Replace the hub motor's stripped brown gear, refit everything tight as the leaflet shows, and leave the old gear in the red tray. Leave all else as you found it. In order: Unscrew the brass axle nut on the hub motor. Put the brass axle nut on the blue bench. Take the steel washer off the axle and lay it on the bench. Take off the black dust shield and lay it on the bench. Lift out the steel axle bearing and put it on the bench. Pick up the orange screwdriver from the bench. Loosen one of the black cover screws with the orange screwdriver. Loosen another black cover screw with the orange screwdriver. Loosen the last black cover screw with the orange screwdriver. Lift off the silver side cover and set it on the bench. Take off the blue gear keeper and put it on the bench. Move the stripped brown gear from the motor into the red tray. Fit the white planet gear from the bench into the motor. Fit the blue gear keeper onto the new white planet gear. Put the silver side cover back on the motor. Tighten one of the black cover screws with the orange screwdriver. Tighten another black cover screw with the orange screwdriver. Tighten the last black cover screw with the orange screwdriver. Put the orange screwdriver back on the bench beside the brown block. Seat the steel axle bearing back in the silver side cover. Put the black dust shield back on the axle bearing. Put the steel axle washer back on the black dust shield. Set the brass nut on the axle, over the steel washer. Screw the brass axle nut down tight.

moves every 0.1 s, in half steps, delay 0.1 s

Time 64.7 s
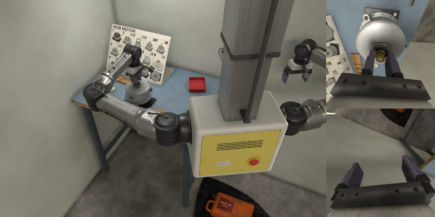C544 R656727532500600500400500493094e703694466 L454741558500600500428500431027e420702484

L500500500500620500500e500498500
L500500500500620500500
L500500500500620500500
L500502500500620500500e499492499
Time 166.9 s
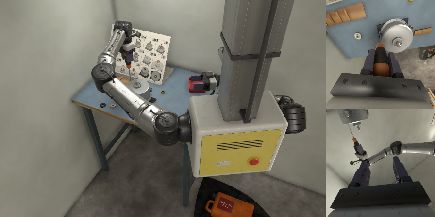C544 R528728536400500490510500400056e645753507 L444716575500600500579500438029e430685496

L500506500500472500500
hold
L500506500500500500500
hold
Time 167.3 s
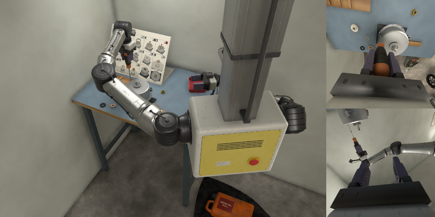C544 R528728536400500490510500400056e645753507 L444716575500600500586500449029e430685496

L501504499
L501498499500504500500
L501492499500514500500
L501490499500554500500
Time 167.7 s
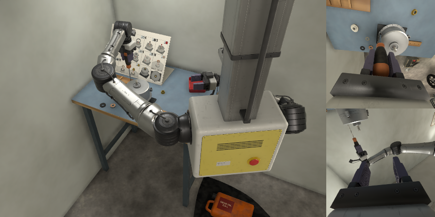C544 R529728536400500490510500400056e645753507 L444716575500600501584500446029e430685496

L503492500499596501500
L501498499500620500500e498496496
L503500497500624500500
L500500494500624500500
